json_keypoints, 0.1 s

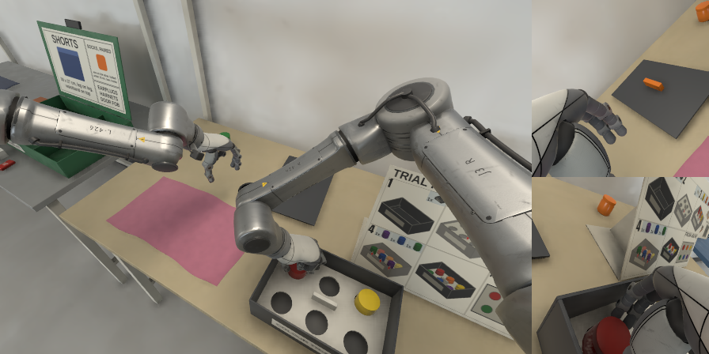R 434 -93 65, 0 0 -100, 9 -100 0, 42, tips 14 21 134, 27 81 136, 7 79 136, -11 47 60. L 672 109 176, 0 0 -100, -71 71 -1, 68, tips 12 -9 134, 26 -93 136, 6 -93 136, -11 -43 72. Base. Head -1 44. Camera 139 -1 666, 72 -2 -69, -2 -100 0
{"right": {"points": [434.0, -92.7, 184.5, 431.0, -62.0, 64.5, 436.5, -123.9, 64.6], "thumb": [13.8, 21.3, 134.1], "index": [26.6, 80.5, 135.6], "middle": [6.8, 78.7, 135.9], "ring": [-10.7, 47.1, 60.0]}, "left": {"points": [671.4, 109.8, 296.0, 640.7, 140.4, 175.8, 702.7, 78.1, 176.3], "thumb": [11.7, -8.8, 133.9], "index": [26.2, -93.0, 135.8], "middle": [6.4, -92.9, 135.8], "ring": [-10.6, -43.0, 71.5]}, "base": [0.0, 0.0, 0.000], "head": [-0.024, 0.764]}

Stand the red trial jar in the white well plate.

{"right": {"points": [434.1, -91.9, 189.4, 431.0, -61.1, 69.3, 436.5, -123.1, 69.4], "thumb": [13.9, 22.0, 133.0], "index": [26.3, 81.2, 135.5], "middle": [6.9, 79.4, 135.6]}, "left": {"points": [671.5, 109.7, 296.1, 640.7, 140.5, 175.9, 702.8, 78.1, 176.2], "thumb": [11.3, -9.0, 133.8], "index": [26.1, -93.2, 135.8], "middle": [6.4, -93.1, 135.8], "ring": [-10.6, -43.0, 71.6]}}
